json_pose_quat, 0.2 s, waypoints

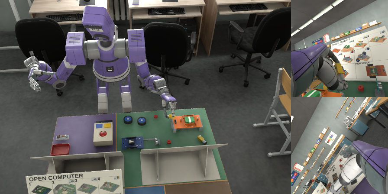R 348 -336 353, 50 87 3, 87 -50 -2, 96, tips 15 -12 123, 21 106 124, 4 106 125, -13 107 122. L 465 355 130, 75 0 -67, -59 -46 -66, 38, tips 14 -11 124, 14 -84 125, 6 -45 63, -10 -43 56. Base. Camera 1548 144 1363, -71 5 -70, 7 100 -1
{"right": {"position": [0.348, -0.336, 0.353], "rotation": [0.367, -0.607, -0.342, -0.616], "gripper": 0.096, "thumb": [0.015, -0.012, 0.123], "index": [0.021, 0.106, 0.124], "middle": [0.004, 0.106, 0.125], "ring": [-0.013, 0.107, 0.122]}, "left": {"position": [0.465, 0.355, 0.130], "rotation": [0.212, -0.781, 0.473, -0.349], "gripper": 0.038, "thumb": [0.014, -0.011, 0.124], "index": [0.014, -0.084, 0.125], "middle": [0.006, -0.045, 0.063], "ring": [-0.010, -0.043, 0.056]}, "base": [0.000, 0.000, 0.000]}

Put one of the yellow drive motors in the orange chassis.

{"left": {"position": [0.455, 0.383, 0.131], "rotation": [0.175, -0.823, 0.371, -0.392], "gripper": 0.023, "thumb": [0.016, -0.038, 0.119], "index": [0.017, -0.057, 0.121]}}
